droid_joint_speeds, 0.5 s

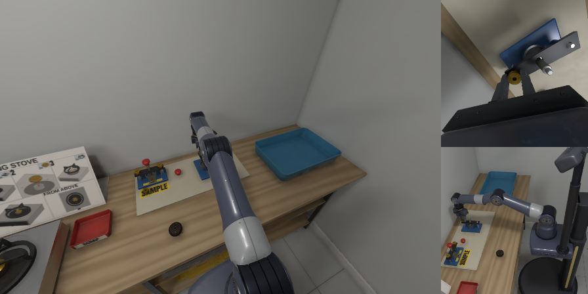R joints 5 78 17 0 85 99, 740 -62 101, 0 0 -100, -97 24 0, 27. Torso joints 574. Base. Camera 20 120 759, 70 -30 -65, -39 -92 0

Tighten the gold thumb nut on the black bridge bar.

[0.00, 0.01, -0.03, 0.00, 0.02, 1.04, 0.85, 0.000, 0.000, 0.000, 0.000]
